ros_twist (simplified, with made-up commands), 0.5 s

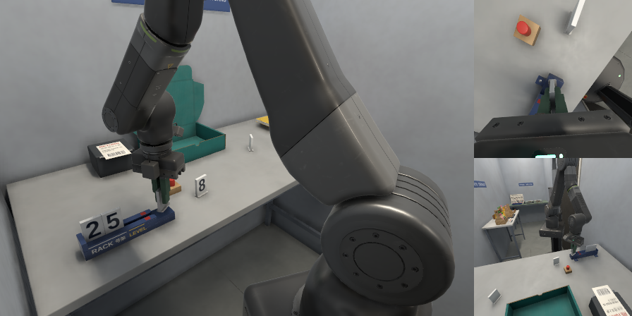R 454 245 65, 0 0 -100, -54 -84 0, 7. Camera -111 239 448, 85 -28 -45, -29 -96 4

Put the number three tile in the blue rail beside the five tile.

twist: {linear: {x: -0.001, y: 0.001, z: 0.000}, angular: {x: 0.01, y: 0.00, z: 2.00}}
gripper: {position: 0.001}
